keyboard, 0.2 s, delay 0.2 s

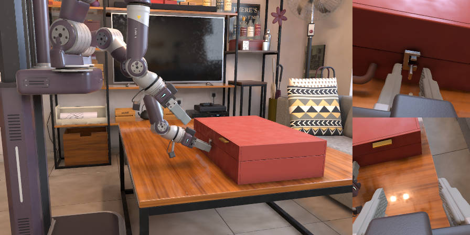R 21 179 980, 66 74 15, 21 1 -98, 80. L 130 355 1236, 88 43 20, 22 1 -98, 30. Base. Camera 423, 0 18 98, 100 0 0

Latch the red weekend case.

L> a10 s2
